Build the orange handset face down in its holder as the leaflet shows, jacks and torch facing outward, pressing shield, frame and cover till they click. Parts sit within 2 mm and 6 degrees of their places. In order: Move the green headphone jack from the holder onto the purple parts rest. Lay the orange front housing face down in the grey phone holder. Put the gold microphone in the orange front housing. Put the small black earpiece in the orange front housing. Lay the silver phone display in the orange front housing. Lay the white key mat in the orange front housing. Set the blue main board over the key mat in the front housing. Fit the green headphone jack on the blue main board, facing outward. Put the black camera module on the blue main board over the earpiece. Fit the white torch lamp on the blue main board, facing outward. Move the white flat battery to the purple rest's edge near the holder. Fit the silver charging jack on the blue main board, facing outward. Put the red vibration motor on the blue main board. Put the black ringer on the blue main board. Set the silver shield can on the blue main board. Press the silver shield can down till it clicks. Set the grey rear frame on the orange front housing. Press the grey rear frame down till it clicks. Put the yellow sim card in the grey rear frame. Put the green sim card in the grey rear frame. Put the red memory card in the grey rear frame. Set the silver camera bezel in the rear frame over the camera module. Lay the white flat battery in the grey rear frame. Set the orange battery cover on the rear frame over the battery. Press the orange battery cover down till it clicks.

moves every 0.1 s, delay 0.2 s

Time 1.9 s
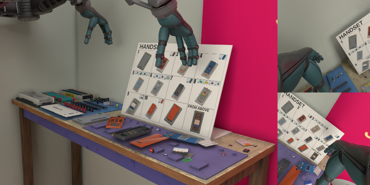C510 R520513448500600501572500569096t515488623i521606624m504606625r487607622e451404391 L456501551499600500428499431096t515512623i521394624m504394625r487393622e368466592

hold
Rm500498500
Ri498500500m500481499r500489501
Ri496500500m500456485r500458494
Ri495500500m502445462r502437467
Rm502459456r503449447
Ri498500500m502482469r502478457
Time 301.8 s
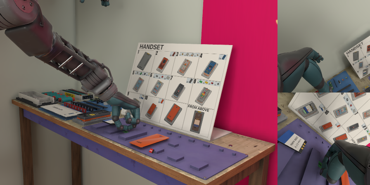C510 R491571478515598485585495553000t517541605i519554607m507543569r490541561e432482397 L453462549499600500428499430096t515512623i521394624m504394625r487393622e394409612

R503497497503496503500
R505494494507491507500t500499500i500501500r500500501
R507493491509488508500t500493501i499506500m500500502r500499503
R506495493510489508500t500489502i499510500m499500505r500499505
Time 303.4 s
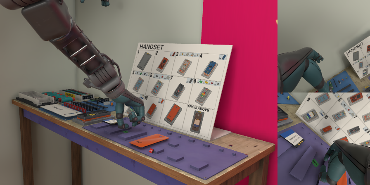C510 R493568475513599491573496568007t517531606i518563608m506543574r490540566e445471388 L453462549499600500428499430096t515512623i521394624m504394625r487393622e394409612

R498501502487501487500t500499500i500500501m500500501r500500501
R496501502486501487500t500499500
R497501503486501488500
R498501502487501488500t500500501
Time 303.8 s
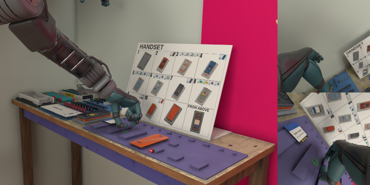C510 R492567475530591473573496568006t517532606i518562608m506543574r490540566e436479394 L453462549499600500428499430096t515512623i521394624m504394625r487393622e394409612

R498502501487500487500
R497503501487500488500e492514517
R497503502489501490500
R499502502492501492500
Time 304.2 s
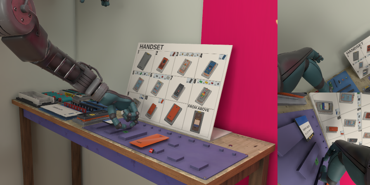C510 R492567475545578456573495568006t517531607i518563608m506543574r490540566e430486401 L453462549499600500428499430096t515512623i521394624m504394625r487393622e394409612

hold
hold
hold
R500500500500500500500
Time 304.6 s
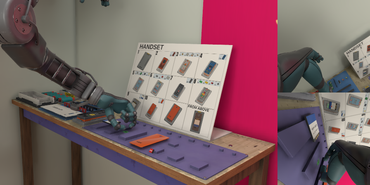C510 R492568475551569449574495567006t517531607i518563608m506543574r490540566e428490406 L453462549499600500428499430096t515512623i521394624m504394625r487393622e394409612

R499501500
R499505500
R499508501
R499509501
R499507501
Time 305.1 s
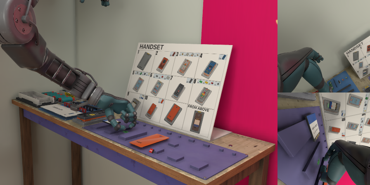C510 R492568475551569449574495567006t517531607i518563608m506543574r490540566e428490407 L453462549499600500428499430096t515512623i521394624m504394625r487393622e394409612

R500504501
R501501502
R502501502
R503501503t502501500i500499499
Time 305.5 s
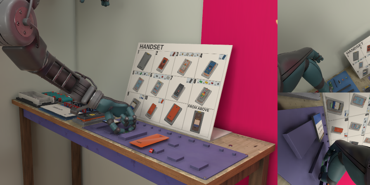C510 R491571476552569449574495567006t516531606i518563608m506543574r490540566e428491408 L453462549499600500428499430096t515512623i521394624m504394625r487393622e394409612

R503501503
hold
hold
Rt503501500
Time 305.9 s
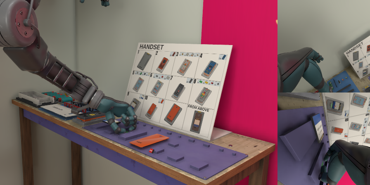C510 R492571476551569449574495567006t516531606i518562607m506543574r490540566e428491409 L453462548499600500428499430096t515512623i521394624m504394625r487393622e394409612

R500501500
R499501499
hold
Rt503501501i500500501
hold
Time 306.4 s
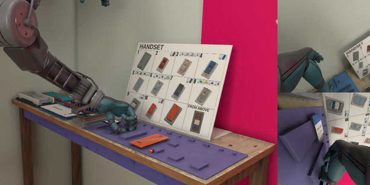C510 R492571476551569449574495567005t517532606i518562607m506543574r490540566e428491409 L453462549499600500428499430096t515512623i521394624m504394625r487393622e394409612

hold
R499501500500503500500t504500501
R499501499500505500500
R499502499500504500500
R499503500
Rt503499501
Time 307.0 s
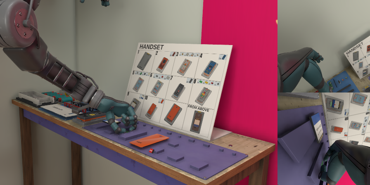C510 R492571476550569447576495565005t518533606i518562608m506543574r490540566e427492410 L453462549499600500428499430096t515512623i521394624m504394625r487393622e394409612

hold
Ri500500499
Rt503499501
Rt502504501i501495500
Rt501504501
Ri500495500
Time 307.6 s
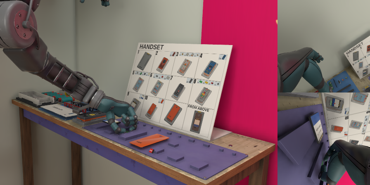C510 R492571476549569447577495564005t517533606i518562607m506543574r490540566e427492410 L453462548499600500428499430096t515512623i521394624m504394625r487393622e394409612

Rt500503500i500494500
hold
Rt501499499i501498498r500500499
Rt501502498i501496497m500500498r500500497
Rt501502498m500500497
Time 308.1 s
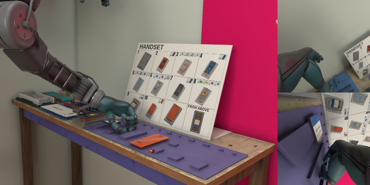C510 R492571476549569447577494564001t517535607i518558609m506543574r490540566e427492410 L453462549499600500428499430096t515512623i521394624m504394625r487393622e394409612

Rt501503499m500500497r500500497
Rm500500497r500500497
hold
Rm500500497r500500497
hold
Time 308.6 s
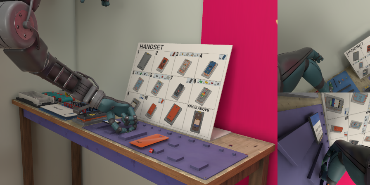C510 R492571476549569447577494564001t517535606i518559608m506543570r490541562e427492410 L453462549499600500428499430096t515512623i521394624m504394625r487393622e394409612

Rm500500497r500501498
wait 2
Ri501495498m500501499r500501499
R497501499
hold
R498500499
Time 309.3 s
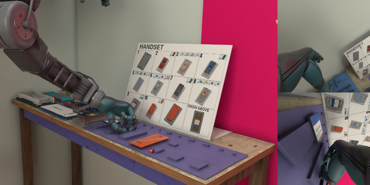C510 R492571476549569447577494564001t517535606i518559608m506544566r490542558e427492410 L453462549499600500428499430096t515512623i521394624m504394625r487393622e394409612

R499499499
R499498499
R500497499t500502499i500497498
R500496500m500500501r500499501
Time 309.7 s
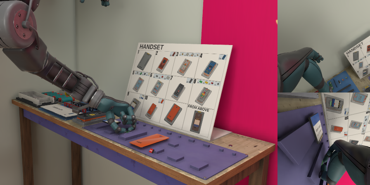C510 R492571476549569447577495564002t518534606i518558608m506544566r490542558e426492410 L453462549499600500428499430096t515512623i521394624m504394625r487393622e394409612

R500496500m500500502r500499502
R500496500
hold
hold
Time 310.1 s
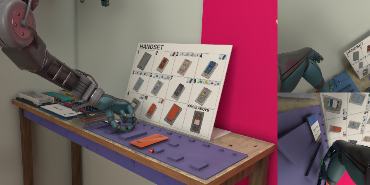C510 R491569476549569447577495564002t517534607i518558608m506544567r490541559e426491409 L453462549499600500428499430096t515512623i521394624m504394625r487393622e394409612

hold
R498497501
R496494502
R492492504499500500500
R489493506
